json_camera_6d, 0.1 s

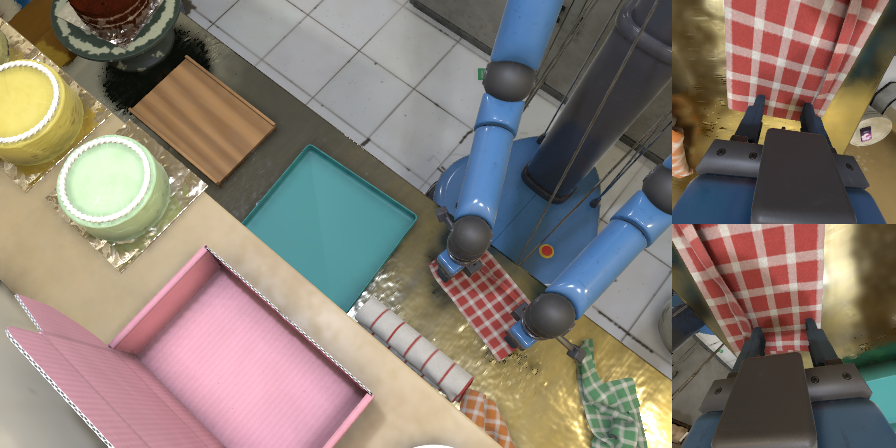R 266 95 1270, 7 33 94, -80 58 -14, 60. L 396 231 1215, 7 32 95, 79 -60 14, 52. Base. Camera 2078, -5 -33 -94
{"right": {"position": [0.266, 0.095, 1.270], "rotation": [0.595, 0.746, -0.301, -0.801, 0.582, -0.142], "gripper": 0.060}, "left": {"position": [0.396, 0.231, 1.215], "rotation": [-0.609, -0.738, 0.292, 0.791, -0.595, 0.144], "gripper": 0.052}, "base": [0.000, 0.000, 0.000]}

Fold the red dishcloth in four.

{"right": {"position": [0.266, 0.096, 1.272], "rotation": [0.595, 0.746, -0.299, -0.800, 0.584, -0.137], "gripper": 0.060}, "left": {"position": [0.396, 0.232, 1.217], "rotation": [-0.608, -0.739, 0.290, 0.790, -0.597, 0.139], "gripper": 0.060}, "base": [0.000, 0.000, 0.000]}
